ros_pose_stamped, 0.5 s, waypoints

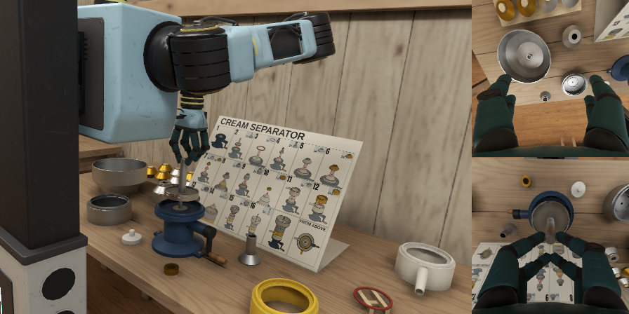R 289 1 246, 1 0 -100, -2 100 0, 13, tips 19 -14 130, 19 15 131, -19 6 128, -19 -6 128. L 380 384 303, 1 0 -100, -15 -99 0, 112, tips 19 66 131, 19 -66 131, -19 -66 131, -19 66 131. Base. Camera -368 -657 473, 77 59 -22, 62 -78 9
right_pose: {position: {x: 0.2890, y: 0.0014, z: 0.2459}, orientation: {x: -0.012, y: 1.000, z: 0.000, w: 0.003}}
right_gripper: {position: 0.0131}
right_thumb: {thumb_x: 0.0186, thumb_y: -0.0141, thumb_z: 0.1304}
right_index: {index_x: 0.0186, index_y: 0.0152, index_z: 0.1307}
right_middle: {middle_x: -0.0186, middle_y: 0.0059, middle_z: 0.1275}
right_ring: {ring_x: -0.0186, ring_y: -0.0056, ring_z: 0.1275}
left_pose: {position: {x: 0.3803, y: 0.3841, z: 0.3028}, orientation: {x: -0.997, y: 0.078, z: -0.002, w: 0.001}}
left_gripper: {position: 0.1117}
left_thumb: {thumb_x: 0.0186, thumb_y: 0.0661, thumb_z: 0.1311}
left_index: {index_x: 0.0186, index_y: -0.0661, index_z: 0.1310}
left_middle: {middle_x: -0.0186, middle_y: -0.0661, middle_z: 0.1310}
left_ring: {ring_x: -0.0186, ring_y: 0.0661, ring_z: 0.1310}
base: {forward: 0.0000, left: 0.0000, turn_left: 0.000}

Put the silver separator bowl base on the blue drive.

right_pose: {position: {x: 0.2851, y: 0.0013, z: 0.2355}, orientation: {x: -0.012, y: 1.000, z: 0.001, w: -0.001}}
right_gripper: {position: 0.0000}
right_thumb: {thumb_x: 0.0186, thumb_y: -0.0016, thumb_z: 0.1255}
right_index: {index_x: 0.0186, index_y: -0.0045, index_z: 0.1219}
right_middle: {middle_x: -0.0186, middle_y: -0.0029, middle_z: 0.1231}
right_ring: {ring_x: -0.0186, ring_y: 0.0031, ring_z: 0.1231}
left_pose: {position: {x: 0.3815, y: 0.3842, z: 0.3022}, orientation: {x: -0.997, y: 0.078, z: -0.003, w: 0.001}}
base: {forward: 0.0000, left: 0.0001, turn_left: 0.000}
